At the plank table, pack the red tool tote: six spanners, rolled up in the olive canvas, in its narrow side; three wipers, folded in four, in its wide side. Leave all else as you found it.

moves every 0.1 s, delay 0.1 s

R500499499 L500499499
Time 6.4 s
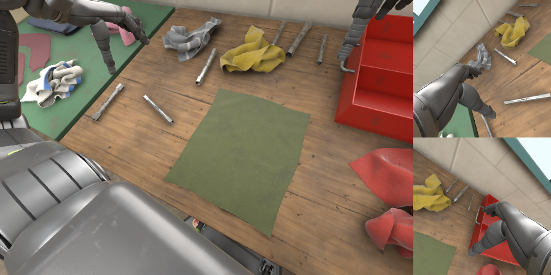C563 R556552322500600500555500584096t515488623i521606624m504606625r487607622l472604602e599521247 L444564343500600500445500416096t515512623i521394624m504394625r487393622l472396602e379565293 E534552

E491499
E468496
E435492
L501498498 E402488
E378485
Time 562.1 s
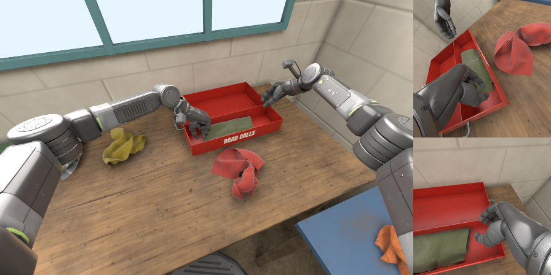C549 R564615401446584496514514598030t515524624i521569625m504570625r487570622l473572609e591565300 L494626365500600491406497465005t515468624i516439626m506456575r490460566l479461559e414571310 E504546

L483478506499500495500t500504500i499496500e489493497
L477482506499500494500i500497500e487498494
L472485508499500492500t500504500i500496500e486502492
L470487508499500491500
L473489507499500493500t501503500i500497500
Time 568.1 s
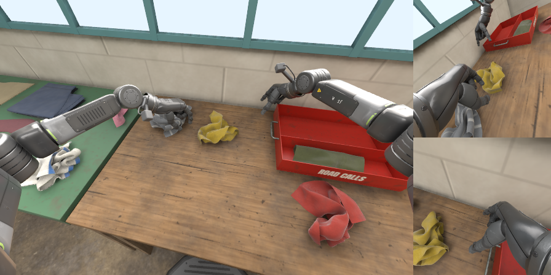C549 R561614395453588504523508597063t515494625i515599626m506544574r490540566l478539560e602561294 L480615367531595504420528448017t515476624i515431625m506456575r490460566l479461559e393574297 E504546

R491496486503505495500t500502499i500498499m501500500r500500501 L509506489506486493500
R492497487502505495500i500499499m500500501r500500501 L510506488506487493500
R492497487502505496500t500502499i500496500m499500500 L511507489506487493500e500535483
R491497486502505496500t500504500i500494500 L511507491507487494500t500498500i500501500e508551479
R490496485502505495500i500497500 L511511492508485494500t500499500i499500500e515559475
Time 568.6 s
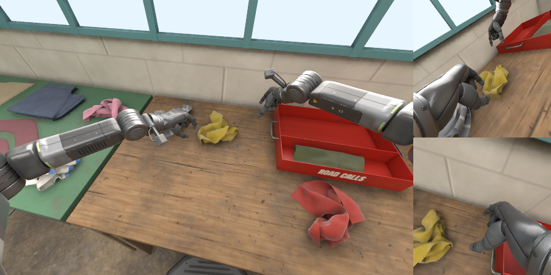C549 R556613389462592512532501595057t516498624i515595625m506544575r490540566l479539560e607557292 L486619363539589523439544434017t515476624i515431625m506456575r490460566l479461559e389581290 E504546

R491497485502505494500t500507501i500494501m500500499r500500499l500500499 L511512493509484495500
R491496485503506494500t500502500i500497500m501500500 L512514494510484495500t500501500i500499500
R491496485503506495500t500503500i500496500 L512514495510484496500i500500501
R490496485503505495500t500502499i500498499 L512516494510484496500i500501500
R490496485503505495500t500503500i500496500r500500501 L511514494509485496500i500501500
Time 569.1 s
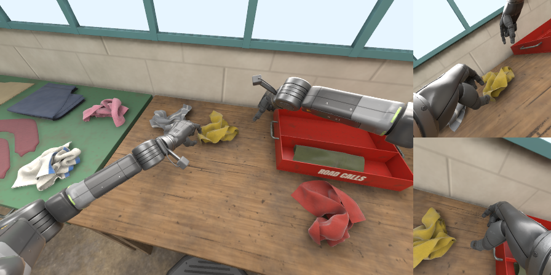C549 R552611382473594520541493591047t516504625i515588626m507544574r490540566l479539559e608555291 L492625360538580546463559429016t515475624i515431626m506456575r490460566l479461559e400610275 E504546

R490496485503505494500t500504500i500495500m499500500l500500501 L510513495508487497500t500499500
R490497485503505494500t500505500i500495500 L508510496507489498500
R489497486502505494500i500495500 L506507497505492498500
R489497486502506495500t500503500i500495500 L503504498503496499500
R489497485503505495500t500504500i500496500 L501501499
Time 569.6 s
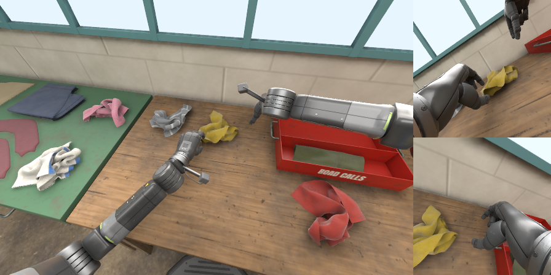C549 R547610375484595527548484586038t516510624i515581625m506544574r490540566l479539560e605554293 L496631359531571563482570431015t515475624i515432626m506457574r490460566l479461559e420628258 E504546

R490497485503505495500i500496500
R491497487502505495500t500504500
R492498489502504496500t500504500i500497500
R495498492501503497500t500504500
R497498495501502498500t500501500
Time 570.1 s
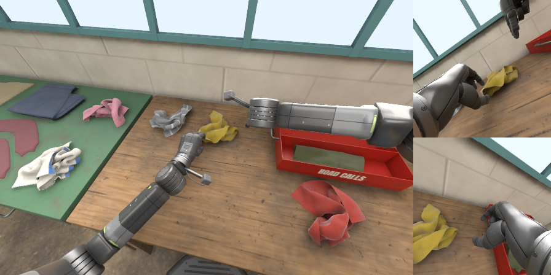C549 R543609369495595532554476580030t515515624i515576625m506544574r490540566l479539560e600554297 L497631359530570564483571431015t515475624i515432626m506457574r490460566l479461559e422629257 E504546

R498498497t500507499i500492499m500500499r500500498l500500499
Rt499502500i499499500m501500500r500500499
Rt500507499i500494499
Rt500499500i500503500m500500501r500500501
hold
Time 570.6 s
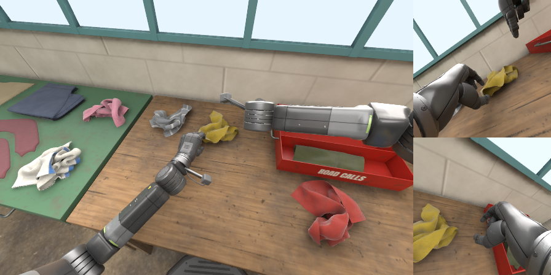C549 R542608367497594533555474579020t515522624i515570625m507543574r490540565l478539559e599554297 L497631359530570564483571431015t515475624i515432626m506457574r490460566l479461559e422629257 E504546

Le494496506
Le484490515
Le477484523
L500499499e475481527
Le477478528
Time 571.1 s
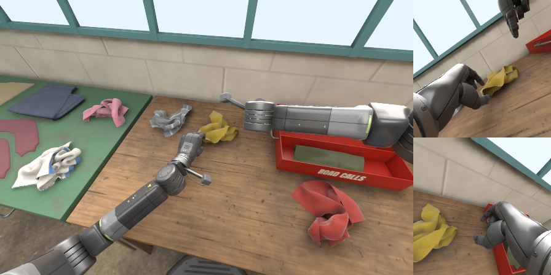C549 R542609367497594533555474579024t515520624i515574625m506543574r490540566l478539559e599554297 L497632359530570565483571431015t515475624i515432626m506457574r490460566l479461559e416626262 E504546

Le479476528
Le482475529
Le485474529
Le488473528
Le490472528
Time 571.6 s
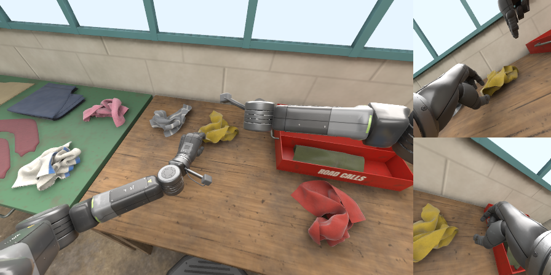C549 R542609367497594533555474579024t515520624i515574625m506543574r490540566l478539559e599554297 L497632359530570565483571431015t515475624i515432626m506457574r490460566l479461559e406614277 E504546

L500499499500500500500e493471528
Le496470528
Le499470527
Le501470526
Le504469525
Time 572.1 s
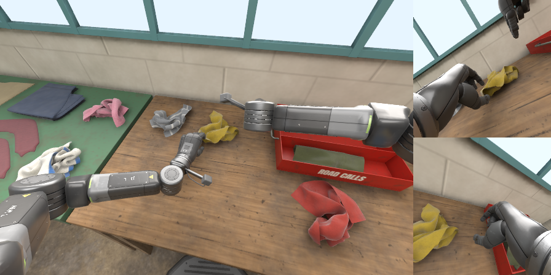C549 R542609367497594533555474579024t515520624i515574625m506543574r490540566l478539559e599554297 L497632359530570565483571432015t515475624i515432626m506457574r490460566l479461559e403598291 E504546

Le505474520
hold
L500499499
R500499499
hold
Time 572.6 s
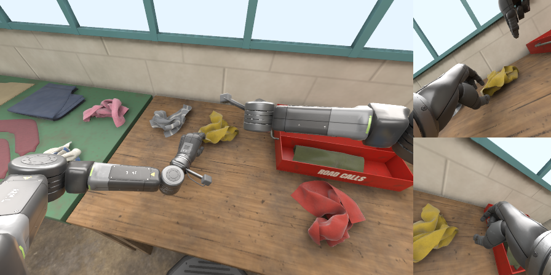C549 R542609367497594533555474579024t515520624i515574625m506543574r490540566l478539559e599554297 L496632359530570565483571431015t515475624i515432626m506457574r490460566l479461559e404589298 E504546

hold
L501501504
L502504509
L502505512
L502504512
L502502511e507499505
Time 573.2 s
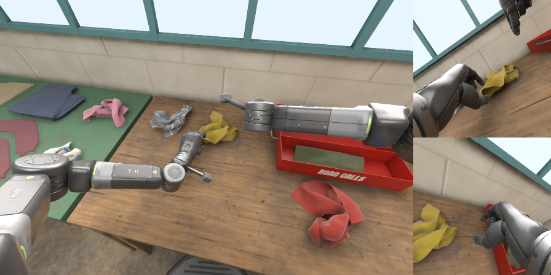C549 R542609367497594533555474579024t515520624i515574625m506543574r490540566l478539559e599554297 L497633362530570565483571431015t515475624i515432626m506457574r490460566l479461559e406590299 E504546

L503501510i500501500e507498506
L503500510t500499500
L503500509t500498500i500503500
L501499506t500496499i500505499m500500499
L501499503t500489498i501512497m500500497r500499498l500500498
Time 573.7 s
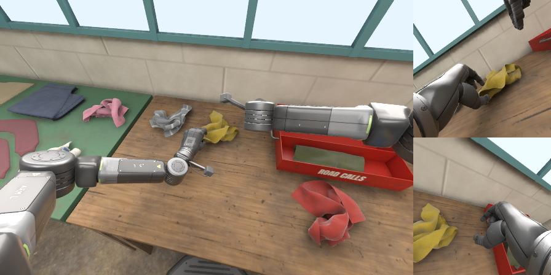C549 R542609367497594533555474579024t515520624i515574625m506543574r490540566l478539559e599554297 L499634368530570565483571431014t515474624i515433626m506457574r490460566l479461559e408589301 E504546

L500499501t500499500i500502500m500499500r500499500l501500500
Lt501494499i501506499m500500499r500500499l500500499
Lt500505501i499494501m500500502r500500501l500500501
Lt499501501i499497501
Lt499500500i499500500m500500501
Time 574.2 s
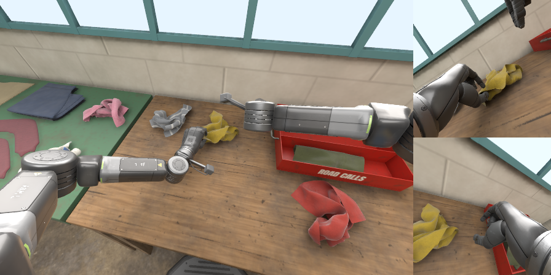C549 R542609367497594533555474579024t515520624i515574625m506543574r490540566l478539559e599554297 L499635369530570565483571431004t516467623i516440624m506456573r490460565l479461559e409589301 E504546

Lt500499500i500500501
Lt500497499i500503499
Lt501488497i502512496m500500498r500500498l501500498
Lt500501500i500502499m499500500r500501500l501500500
Lt501493498i501508498m500500499r500500499l500500499
Lt500505502i499494502m500500501r500500501l500500501
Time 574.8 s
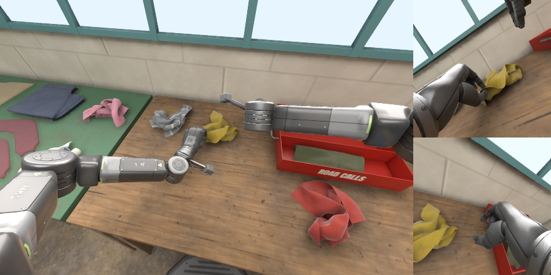C549 R542609367497594533555474579024t515520624i515574625m506543574r490540566l478539559e599554297 L499635369530570565483571431000t515462622i517446623m506456573r490460565l479461558e409589301 E504546

Lt500497500i500501500m501500500
Lt499504502i499494502m500500501
Lt500497500i500502500m500500499
Lt500501501i500497501m500500501
Lt501495499i501504499m500501500
Lt501487496i502512496m500500497r500500497l500500498
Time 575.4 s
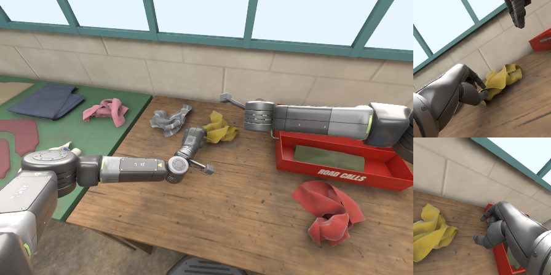C549 R542609367497594533555474579024t515520624i515574625m506543574r490540566l478539559e599554297 L499635369530570565483571431000t515463624i516443625m506456574r490460566l479461559e409589301 E504546

Lt500501501i500500501m499500500r500500501l500500501
Lt500495499i500504499m500499500r499500500l501500500
Lt501483494i502514494m500500498r500500498l500500498
Lt502478491i504519491l501500497
Lt502477490i504520490m500500497r500500497
Lt503475488i505523488m500500497r500500497l501499498
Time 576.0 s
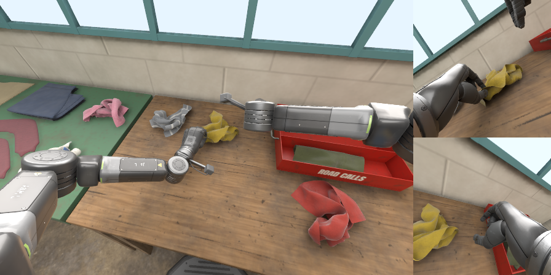C549 R542609367497594533555474579024t515520624i515574625m506543574r490540566l478539559e599554297 L499635369530570565483571431000t516460624i516446624m506456571r490460563l479461557e409589301 E504546

Lt503474488m500500497l500500498
Li505524488m500500497r500500497l500500498
Lm500500497r500500497l500500498
Lm500500497l500499498
Lm500500497r500499498l500499498
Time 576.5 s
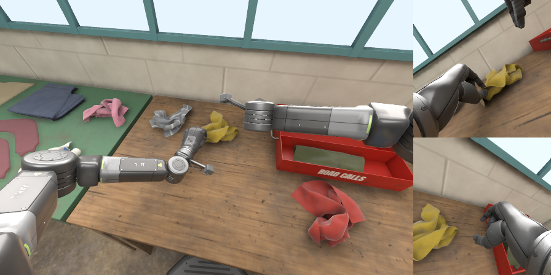C549 R542609367497594533555474579024t515520624i515574625m506543574r490540566l478539559e599554297 L499635369530570565483571431000t516460624i516445625m506456567r490460559l479460554e409589301 E504546

Lm500500497
L500497499m500499498r500499499l500499499
L499495498r499499499l500499499
L496492497499500500500
L494488496r500499499
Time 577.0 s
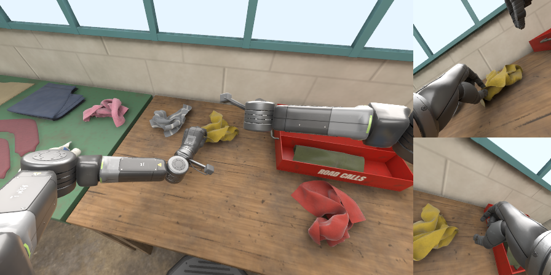C549 R542609367497594533555474579024t515520624i515574625m506543574r490540566l478539559e599554297 L499634369530570565483571431000t516460624i516445625m506455563r490459557l478459552e409589301 E504546

L492484495498500500500r500499499
L491482494497500501500r500498499e488485500
L489480493497499501500e486482500
L488479492497499501500
L486480491496499500500
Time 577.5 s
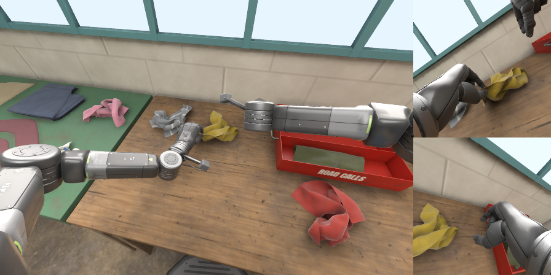C549 R542609367497594533555474579024t515520624i515574625m506543574r490540566l478539559e599554297 L494626366529573562483568428000t516460624i516445625m506455563r490457556l478458551e403583301 E504546

L484479490495499500500
L483479490495499500500
L483479489495499500500
L483480489494499501500e483479493
L483480489494499501500e483478492
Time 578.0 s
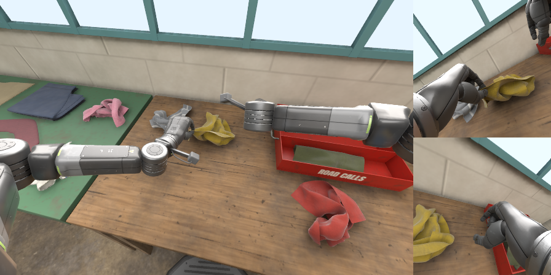C549 R542609367497594533555474579024t515520624i515574625m506543574r490540566l478539559e599554297 L486616361528578556484561423000t516460624i516445625m506455563r490457556l478458551e393575297 E504546

L484481490495499500500e485481491
L486483491495499500500
L489486493496499500500
L492490495498499500500
L495494497499499500500
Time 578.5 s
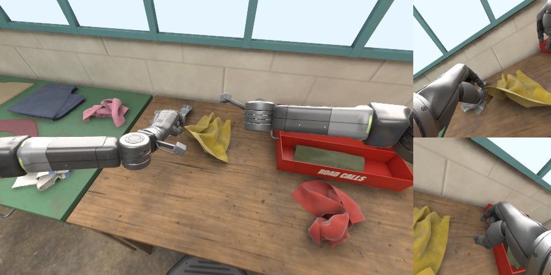C549 R542609367497594533555474579024t515520624i515574625m506543574r490540566l478539559e600554297 L478608357527583549485554417000t516460624i516445625m506455563r490457556l478458551e386565293 E504546

L498497498
hold
hold
hold
hold
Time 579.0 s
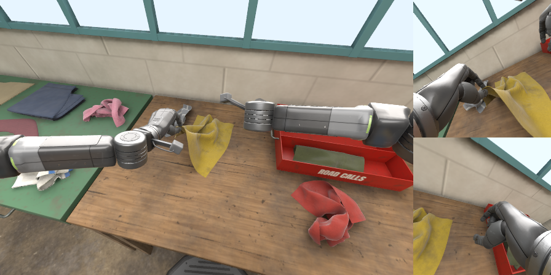C549 R542609367497594533555474579024t515520624i515574625m506543574r490540566l478539559e599554297 L476606356526583549486553416000t516460624i516445625m506455563r490457556l478458551e385564292 E504546

hold
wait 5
R499500496499498500500 L500499500499501499500
R498501493498496500500 L499499500498502497500
R496502489496494501500 L497499501496504494500
R493502485495492502500 L495499501494506492500
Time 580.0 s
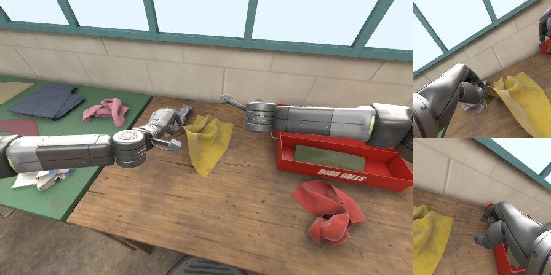C549 R541609365496595531552476582024t515520624i515574625m506543574r490540566l478539559e600554297 L476606356530584546486552416000t516460624i516445625m506455563r490457556l478458551e384564291 E504546

R491503480494489502500 L494500502492508490500
R490505478493487502500 L493500503491508489500
R489506477492487502500 L493500503491508488500
R488505477492487502500e507495495 L494500503491509487500
R487506479493488501500 L493501503491509487500
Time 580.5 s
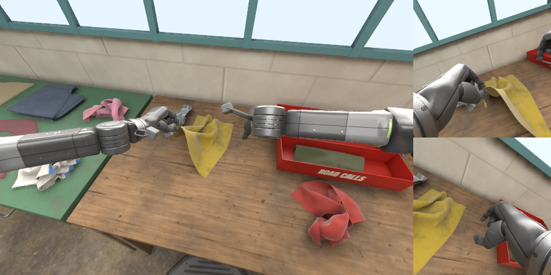C549 R536612355488598517535488593024t515520624i515574625m506543574r490540566l478539559e605554294 L474607357551582528482542411000t516460624i516446625m506455563r490457556l478458551e379562285 E504546

R485507482495490501500 L493501503491509488500
R481508484496491500500 L494501502492508489500
R479508486497492499500 L496500502493507491500
R477508488498493499500 L498499501495505493500
R478508489499494499500 L499499500497503496500
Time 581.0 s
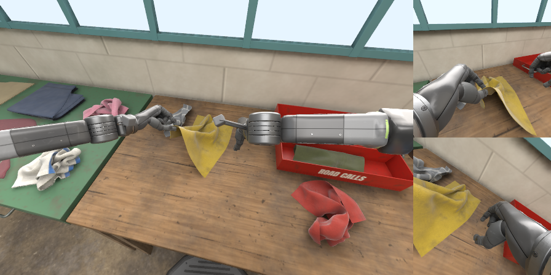C549 R526616346486599507518496598024t515520624i515574625m506543574r490540566l478539559e603553295 L471608358568573508477532408000t516460624i516446624m506455563r490457556l478458551e377556283 E504546

R477509488499494499500 L500500499498502498500
R477509488499493499500 L500499499
R477508489499493499500 L501498499500500500500
R478508489499494499500
R478508489499494499500 L501499499
